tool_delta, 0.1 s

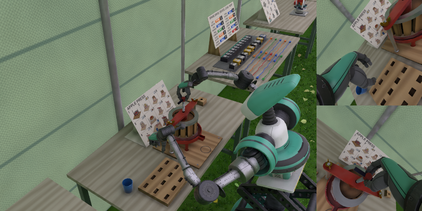R 113 976 1475, -2 100 1, -82 -2 58, 18, tips 15 30 124, 23 62 125, 6 62 125, -10 43 55, -22 42 51. L -35 1092 1175, 0 100 0, 49 0 -87, 42, tips 15 -18 124, 24 -75 125, 6 -75 125, -10 -40 66, -21 -39 60. Base. Camera 1309, -2 57 82, 100 4 0

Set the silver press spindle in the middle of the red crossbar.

R500500505500500500485t502519493i498489497m500491496r500500500l501500501 L500500500500500500499t500499500i500500500r500500500l500500500 B500500500
